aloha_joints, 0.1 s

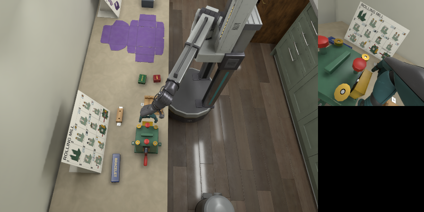R joints -63 92 275 -26 -72 76, 479 723 147, -9 20 -98, 99 -8 -11, 51, tips 15 -1 122, 16 95 121, 7 36 85, -9 29 75, -18 31 67. Torso joints 704. Base. Camera 500 1263 1370, -7 -47 -88, -100 3 6
[-1.107, 1.609, 0.275, -0.451, -1.265, 1.323, 0.55, 0.015, -0.001, 0.122, 0.016, 0.095, 0.121, 0.007, 0.036, 0.085, -0.009, 0.029, 0.075, -0.018, 0.031, 0.067, 0.704, 0.000, 0.000, 0.000]

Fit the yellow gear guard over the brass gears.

[-1.110, 1.653, 0.259, -0.447, -1.307, 1.305, 0.60, 0.015, -0.005, 0.122, 0.016, 0.098, 0.120, 0.007, 0.036, 0.085, -0.009, 0.030, 0.077, -0.018, 0.031, 0.068, 0.704, 0.000, 0.000, 0.000]
